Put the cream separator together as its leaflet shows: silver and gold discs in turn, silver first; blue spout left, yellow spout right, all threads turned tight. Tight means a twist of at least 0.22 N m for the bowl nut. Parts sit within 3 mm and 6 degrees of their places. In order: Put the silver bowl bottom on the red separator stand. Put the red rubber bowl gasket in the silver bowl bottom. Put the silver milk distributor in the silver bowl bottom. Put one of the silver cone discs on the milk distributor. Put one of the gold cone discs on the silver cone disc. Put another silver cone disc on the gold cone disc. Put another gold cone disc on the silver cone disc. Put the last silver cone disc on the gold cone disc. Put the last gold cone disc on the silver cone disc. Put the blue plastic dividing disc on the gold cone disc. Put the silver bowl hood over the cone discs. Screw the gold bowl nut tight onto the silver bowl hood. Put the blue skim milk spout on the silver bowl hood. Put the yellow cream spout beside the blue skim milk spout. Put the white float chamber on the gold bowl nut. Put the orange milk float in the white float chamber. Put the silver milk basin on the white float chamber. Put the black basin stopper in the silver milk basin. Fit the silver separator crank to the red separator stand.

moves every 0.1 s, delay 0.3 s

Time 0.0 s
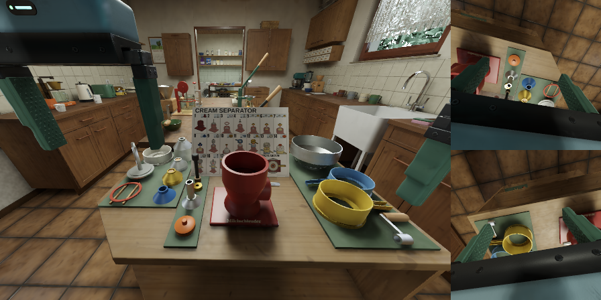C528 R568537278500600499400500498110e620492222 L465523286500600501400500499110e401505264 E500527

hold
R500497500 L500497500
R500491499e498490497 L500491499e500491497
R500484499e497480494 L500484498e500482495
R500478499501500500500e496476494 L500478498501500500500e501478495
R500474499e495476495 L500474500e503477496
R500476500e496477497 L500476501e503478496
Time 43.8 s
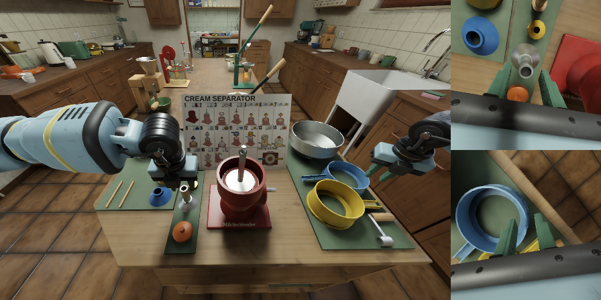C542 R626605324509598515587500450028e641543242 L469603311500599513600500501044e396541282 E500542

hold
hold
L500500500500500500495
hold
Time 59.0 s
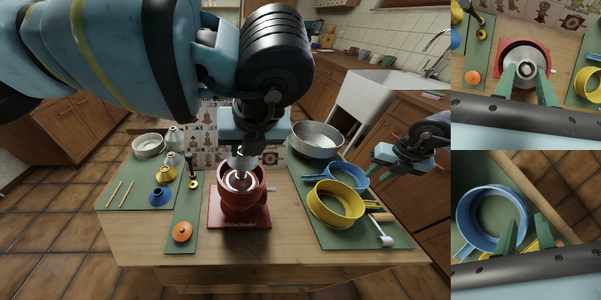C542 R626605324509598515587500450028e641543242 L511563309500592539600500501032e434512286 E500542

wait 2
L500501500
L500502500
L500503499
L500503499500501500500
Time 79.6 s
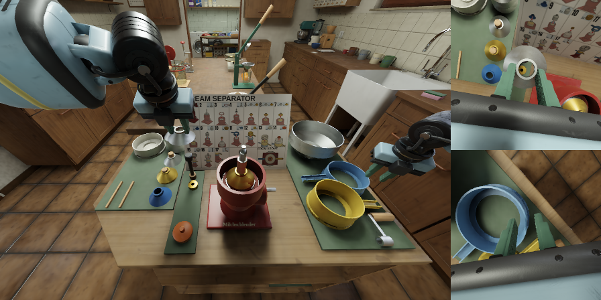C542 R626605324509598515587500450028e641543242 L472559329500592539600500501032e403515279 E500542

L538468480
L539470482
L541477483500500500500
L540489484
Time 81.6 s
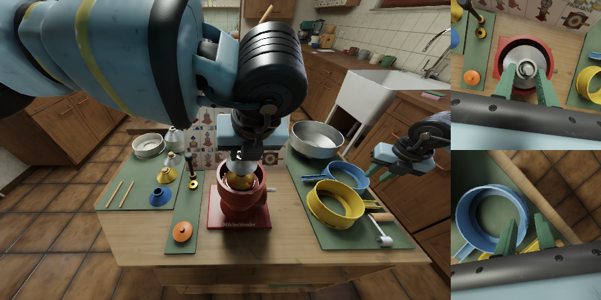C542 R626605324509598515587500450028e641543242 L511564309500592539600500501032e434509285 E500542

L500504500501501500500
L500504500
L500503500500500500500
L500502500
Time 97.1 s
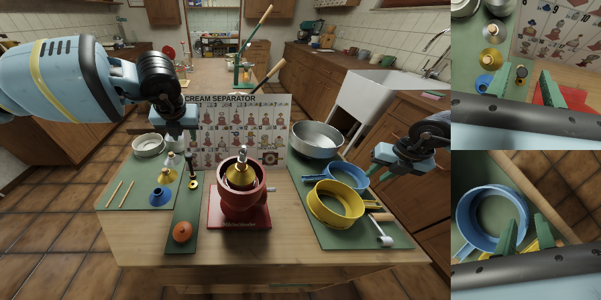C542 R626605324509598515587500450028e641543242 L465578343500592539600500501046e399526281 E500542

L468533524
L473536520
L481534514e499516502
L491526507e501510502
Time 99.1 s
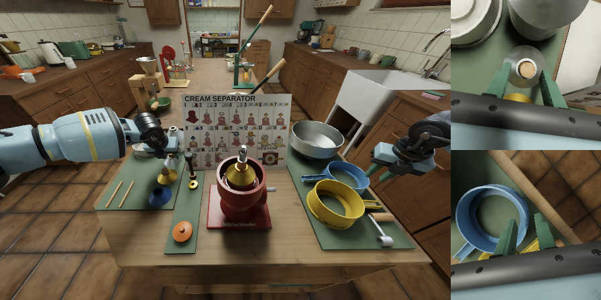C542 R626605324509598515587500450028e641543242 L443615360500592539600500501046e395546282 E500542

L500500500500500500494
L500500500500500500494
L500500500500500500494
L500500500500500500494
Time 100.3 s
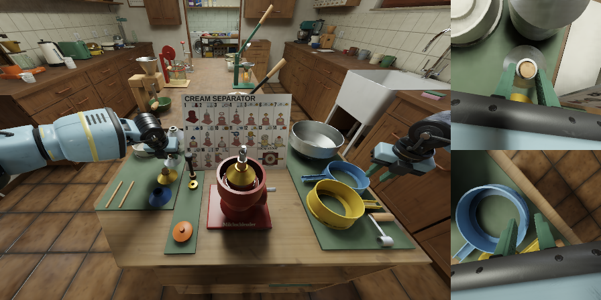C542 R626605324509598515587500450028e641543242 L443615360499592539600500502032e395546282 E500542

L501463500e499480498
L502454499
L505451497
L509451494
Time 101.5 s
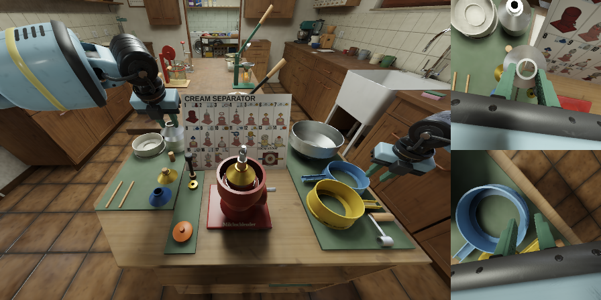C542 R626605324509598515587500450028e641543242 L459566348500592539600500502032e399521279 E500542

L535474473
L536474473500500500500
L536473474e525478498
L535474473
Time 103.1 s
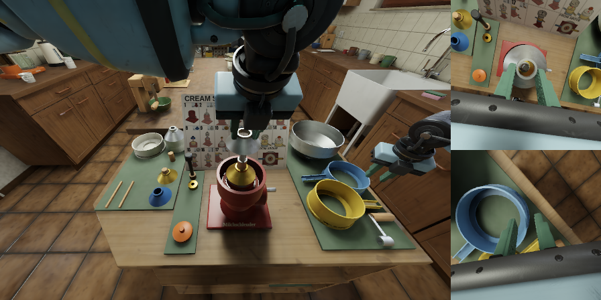C542 R626605324509598515587500450028e641543242 L511551308499592539600501501032e435501280 E500542

L500519501
L500514500
L499510500
L499505500
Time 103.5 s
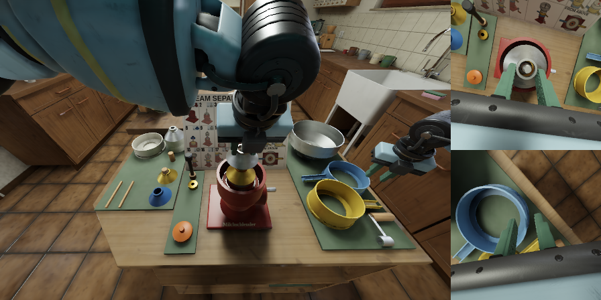C542 R626605324509598515587500450028e641543242 L511561308499592539600501501032e435505283 E500542

hold
hold
L501501499500501500500
L501503499
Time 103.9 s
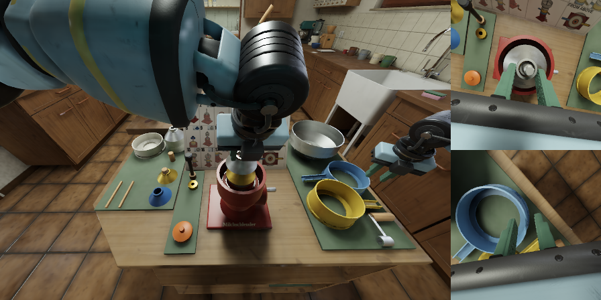C542 R626605324509598515587500450028e641543242 L511564308499592539600500501032e435507283 E500542

L501505500
L501505500
L500504500500500499500
L500504500
hold
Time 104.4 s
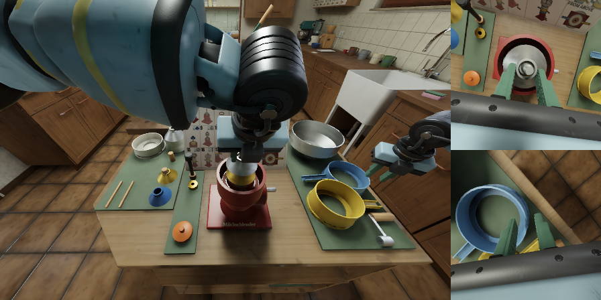C542 R626605324509598515587500450028e641543242 L511566308499592539600501500032e435507284 E500542

hold
hold
L500507500
L500514500
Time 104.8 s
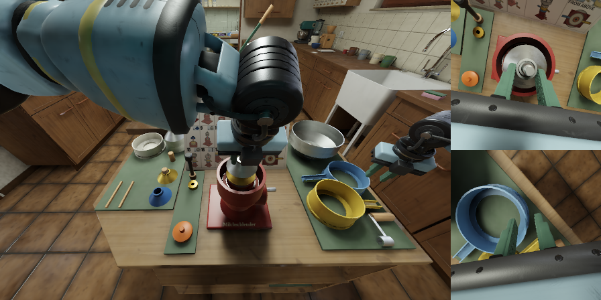C542 R626605324509598515587500450028e641543242 L511567308500592539600500500032e435508284 E500542

L499514500
L500509500
L500504499
hold
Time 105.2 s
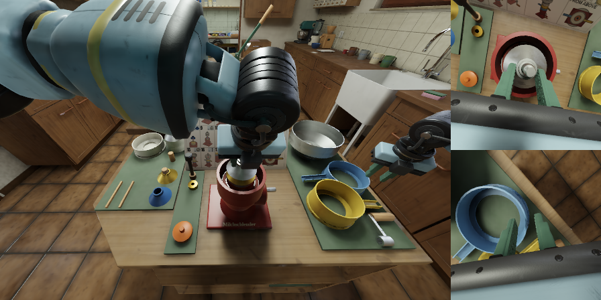C542 R626605324509598515587500450028e641543242 L511571308500592539600500500032e435510285 E500542

hold
L500501500500500500514
hold
hold
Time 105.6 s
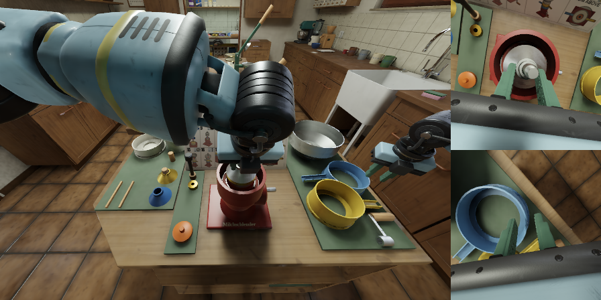C542 R626605324509598515587500450028e641543242 L511572308500592540600500500032e435510285 E500542

hold
L500499500
L500494500
L500486501
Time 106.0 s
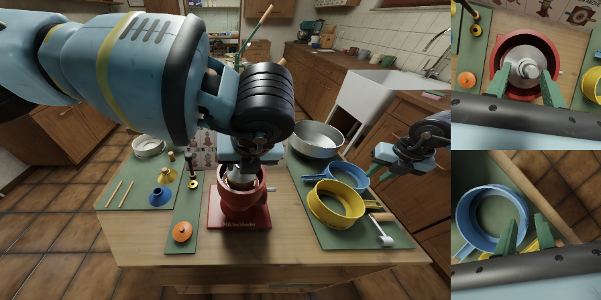C542 R626605324509598515587500450028e641543242 L511572308500592540600500500046e435510285 E500542

L500475500e499486493
L499466500
L498457501
L494454503
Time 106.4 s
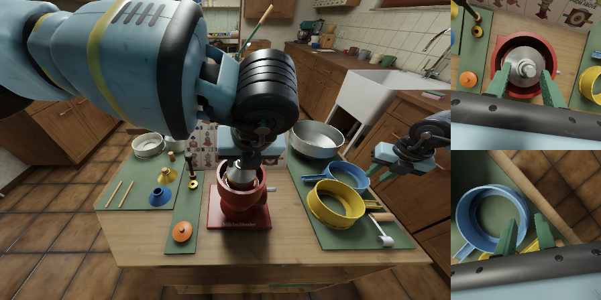C542 R626605324509598515587500450028e641543242 L511566308500592540600500500046e435507284 E500542

L485462507
L475476512
L466498516
L462517517499499500500
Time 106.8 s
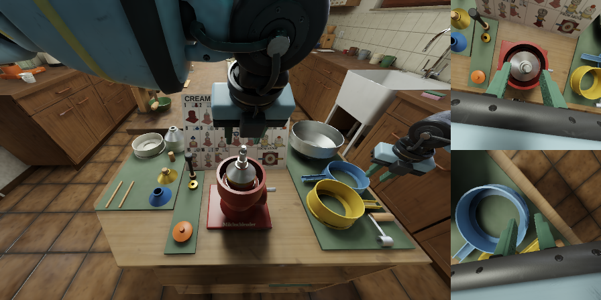C542 R626605324509598515587500450028e641543242 L507548310500592540600500500046e431501280 E500542

L462528517
L463531516e467517500
L464532515
L464532515
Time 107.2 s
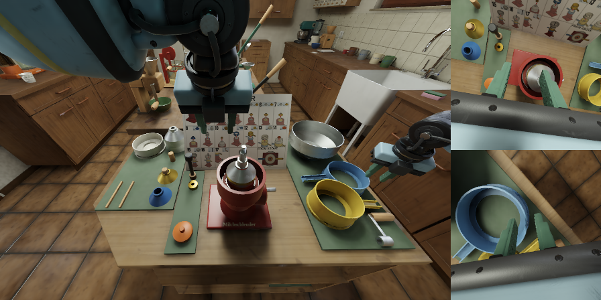C542 R626605324509598515587500450028e641543242 L492553317500592539600499501046e417506280 E500542

L464533515
L465533516
L465533516
L465533515e474519492
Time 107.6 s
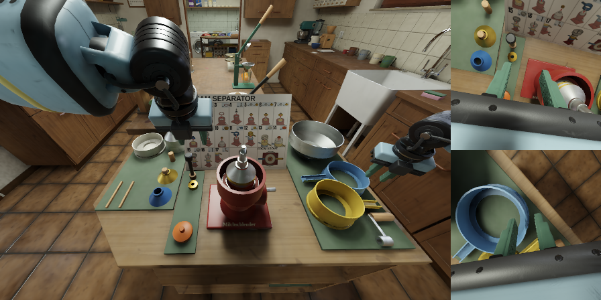C542 R626605324509598515587500450028e641543242 L476567324500592539600500501046e403515279 E500542

L465533515e476518491
L465533515e479520492
L466535515e482521493
L469536514e484519493
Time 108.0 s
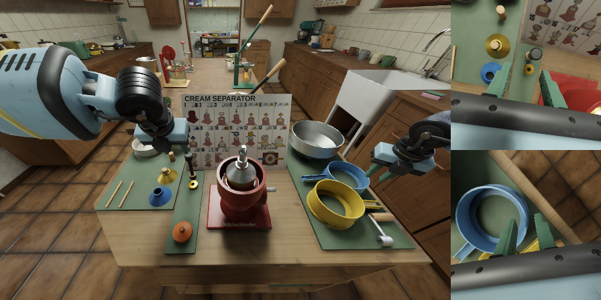C542 R626605324509598515587500450028e641543242 L460582331500592539600500501046e392524276 E500542

L474537511
L479534509
L487526505
L494517502
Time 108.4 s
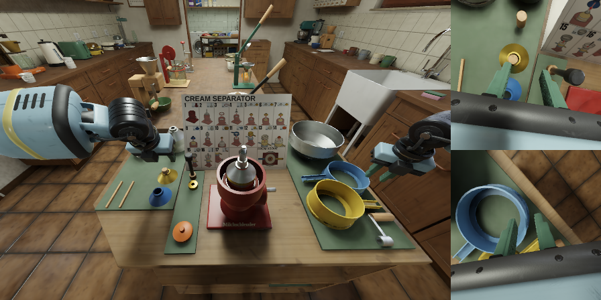C542 R626605324509598515587500450028e641543242 L447598337500592539600500501046e384533273 E500542

L498511501
L499508501
L500504500
hold
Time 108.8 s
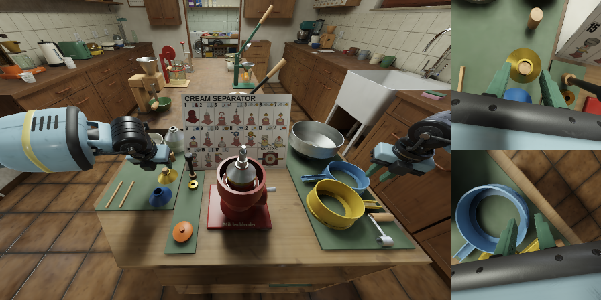C542 R626605324509598515587500450028e641543242 L443607338500592539600500501046e383538273 E500542

hold
L500500500
L500501500
L501507500
L501513500
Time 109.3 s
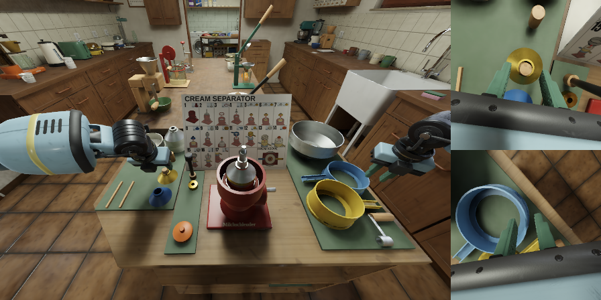C542 R626605324509598515587500450028e641543242 L443608338500592539600500501046e383538273 E500542

L500515499
L500513499
L500510500
L501507500
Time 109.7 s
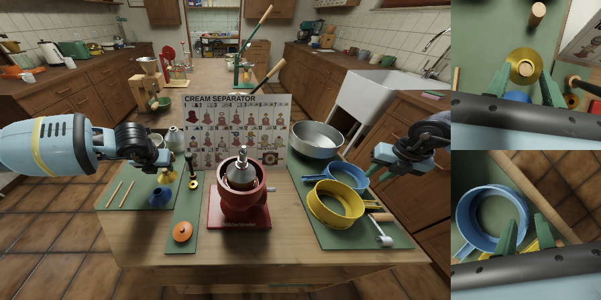C542 R626605324509598515587500450028e641543242 L443612338500592539600500501046e383541274 E500542

L500504500
hold
hold
L500499500500500500494
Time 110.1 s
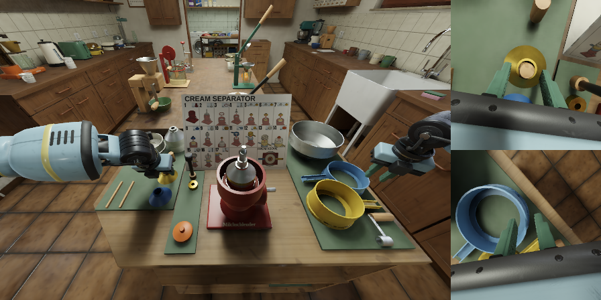C542 R626605324509598515587500450028e641543242 L443615338500592539600500501046e384542274 E500542

hold
L500500500500500500494
Le500497500
L500500500500500500494
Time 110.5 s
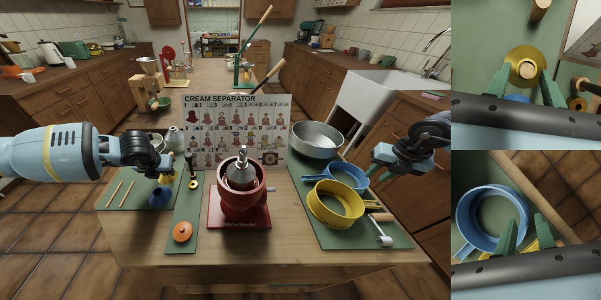C542 R626605324509598515587500450028e641543242 L443615338500592539600500501040e384542274 E500542

hold
L500500500500500500494
hold
L500500500500500500494
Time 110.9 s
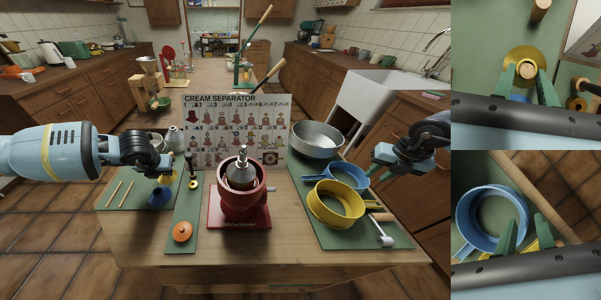C542 R626605324509598515587500450028e641543242 L443615338500592539600500501033e384541274 E500542

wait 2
L500494500
L500485500
L500472500
L501461500
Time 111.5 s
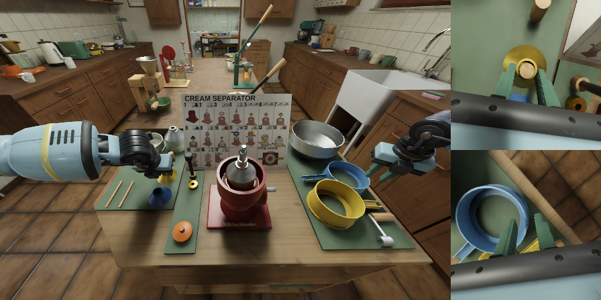C542 R626605324509598515587500450028e641543242 L443614338500592539600500501032e384541274 E500542

L502453499e500476495
L505450498
L511450496
L516451494
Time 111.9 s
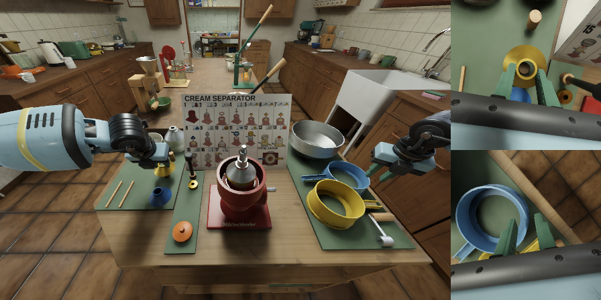C542 R626604324509598515587500450028e641543242 L444598338500592539600500501032e383533272 E500542

L521455491
L527458489e516475504
L532462486e521474506
L535465485e524476507
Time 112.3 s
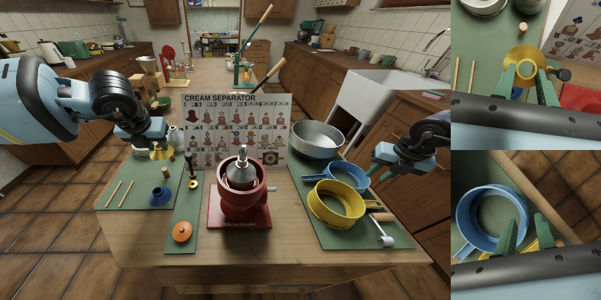C542 R626604324509598515587500450028e641543242 L450576335500592539600500501032e386524272 E500542

L537469484
L539469483
L540470483
L540471483
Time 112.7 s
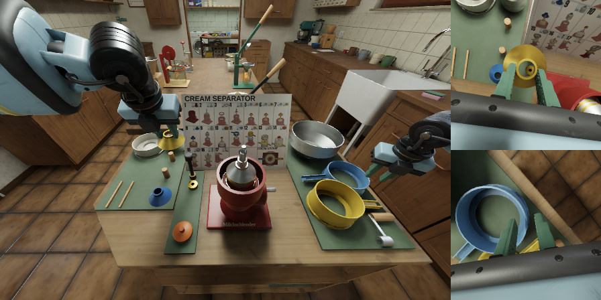C542 R626605324509598515587500450028e641543242 L465561328500592539600500501032e396514275 E500542

L539471483
L539471482e534477499
L540471482
L541473482501501500500
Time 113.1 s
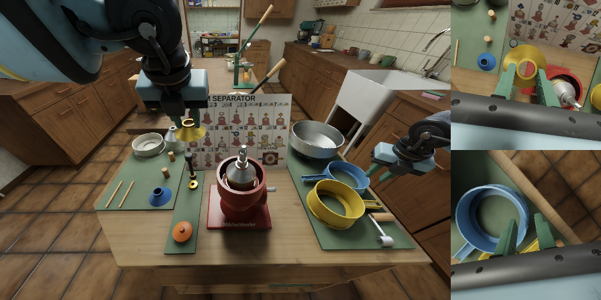C542 R626605324509598515587500450028e641543242 L483548321500592539600500501032e410505277 E500542

L541484482
L540497483e536500506
L532516487e527511511
L521532491
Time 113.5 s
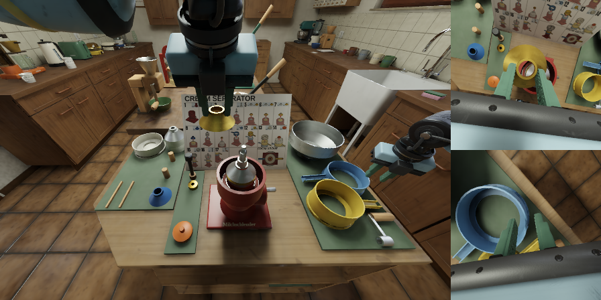C542 R626605324509598515587500450028e641543242 L501537313500592540600500500032e426497276 E500542

L510536495
L503531498
L500527499
L500526500
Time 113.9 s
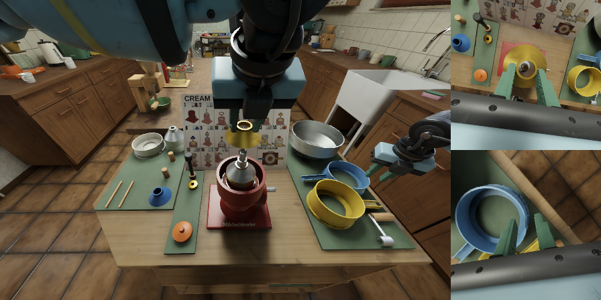C542 R626605324509598515587500450028e641543242 L511548308500592540600500500032e434502280 E500542

L500523500
L500520500
L500514500
L500510500
